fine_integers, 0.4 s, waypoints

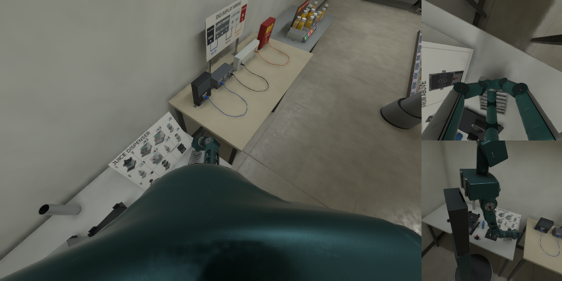R 498 23 58, 9 21 -97, -77 -60 -20, 2, tips 0 -7 150, 6 3 151, -13 8 152. Base. Camera 95 -9 929, 47 -7 -88, -15 -99 0
49831,2337,5752,-26221,12629,182,248,0,-664,15010,569,329,15067,-1335,771,15244,0,0,0

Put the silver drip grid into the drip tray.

42597,-2388,9307,-24537,15450,-59,2722,0,1640,13408,-2432,-1372,12266,2164,-1228,12250,28,0,0
